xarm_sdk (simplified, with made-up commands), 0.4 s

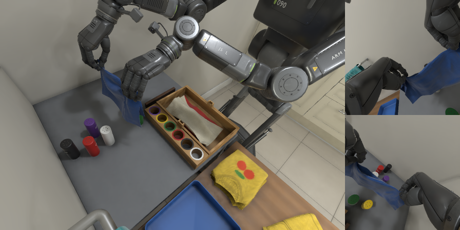R 692 -171 244, 1 -4 -100, 97 24 0, 0, tips 14 48 121, 17 58 125, 4 55 125, -13 51 122, -28 53 109. L 655 -14 244, 45 10 -89, -86 -19 -47, 0, tips 17 -51 120, 26 -57 126, 3 -54 124, -13 -50 122, -27 -53 110. Base. Camera 764 342 608, -37 -50 -78, -86 51 8
right.set_servo_cartesian([692.2, -170.8, 243.5, 180.0, 2.5, 103.7])
right.set_gripper_position(0)
right.move_thumb(13.7, 47.6, 121.0)
right.move_index(17.2, 58.2, 125.3)
right.move_middle(4.1, 54.8, 124.7)
right.move_ring(-12.9, 51.0, 121.7)
right.move_little(-27.8, 52.7, 109.2)
left.set_servo_cartesian([655.4, -14.3, 243.9, -152.3, 0.1, -77.4])
left.set_gripper_position(0)
left.move_thumb(16.5, -50.7, 120.1)
left.move_index(26.1, -57.3, 126.1)
left.move_middle(3.1, -54.0, 124.2)
left.move_ring(-12.9, -50.1, 121.6)
left.move_little(-27.0, -52.5, 109.6)
base.move(0.0, 0.0, 0.0)

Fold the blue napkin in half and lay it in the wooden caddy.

right.set_servo_cartesian([656.9, -153.2, 241.7, 180.2, 1.5, 101.9])
right.move_thumb(19.0, 68.9, 109.6)
right.move_index(19.4, 38.8, 117.2)
right.move_middle(4.3, 47.3, 121.4)
right.move_ring(-12.9, 50.9, 121.7)
right.move_little(-27.7, 52.7, 109.2)
left.set_servo_cartesian([623.4, 5.0, 241.6, -153.5, -0.2, -79.0])
left.move_thumb(19.0, -70.9, 108.5)
left.move_index(20.0, -38.6, 117.9)
left.move_middle(4.4, -47.3, 120.7)
left.move_ring(-12.9, -50.0, 121.6)
left.move_little(-27.1, -52.5, 109.6)
base.move(-0.2, 0.2, 0.0)
